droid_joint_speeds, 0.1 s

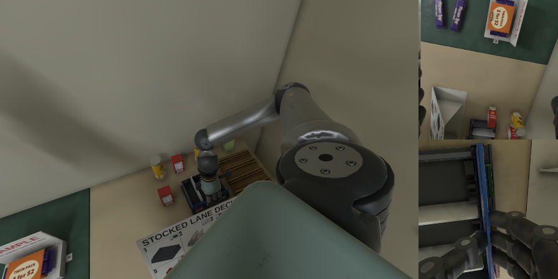R joints 64 63 -100 116 -67 -19 -22, 334 -298 73, -11 4 -99, -94 32 12, 0, tips 0 -8 145, 23 8 147, 0 8 147, -23 8 147. L joints 144 29 -134 94 -76 45 -52, 541 241 517, 0 0 -100, 97 -26 0, 126, tips 0 76 145, 23 -74 147, 0 -74 147, -23 -74 147. Torso joints 923. Base. Head -46 47. Camera 111 -58 799, 47 -48 -74, -72 -70 0

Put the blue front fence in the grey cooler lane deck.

[-0.01, -0.01, -0.01, -0.01, 0.02, -0.01, -0.01, 1.00, 0.000, 0.000, 0.000, 0.000, 0.000, 0.000, 0.000, 0.000, 0.000, 0.000, 0.000, 0.000, 0.00, 0.00, 0.00, 0.00, 0.00, 0.00, 0.00, 0.00, 0.000, 0.000, 0.000, 0.000, 0.000, 0.000, 0.000, 0.000, 0.000, 0.000, 0.000, 0.000, 0.000, 0.000, 0.000, 0.00, 0.00, 0.00]
